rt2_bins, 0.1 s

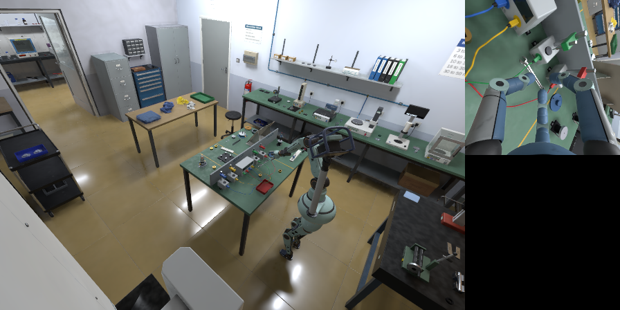R 582 -151 187, 74 -1 -67, 33 -86 38, 28, tips 0 -22 147, 19 11 147, -19 11 146. Base. Camera -222 1513 1551, 50 -62 -61, -76 -65 5

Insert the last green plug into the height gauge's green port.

1 128 128 128 128 128 128 204 128 128 128 128 128 128 128 128 128 128 128 128
